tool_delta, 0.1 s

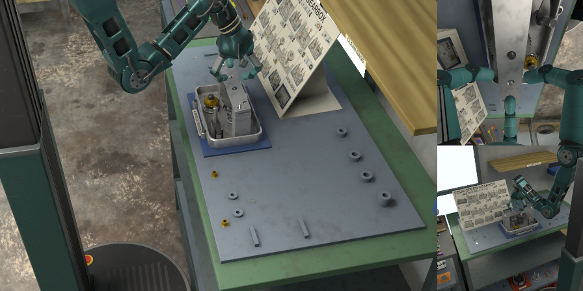R 29 926 1330, -5 99 13, -95 -9 30, 47, tips 0 -34 139, 26 15 136, -27 15 137. Base. Camera 1941, -1 66 75, 100 1 0

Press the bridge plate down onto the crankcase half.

R500495494503504500495t500499500i496498500m505497500 B500500500
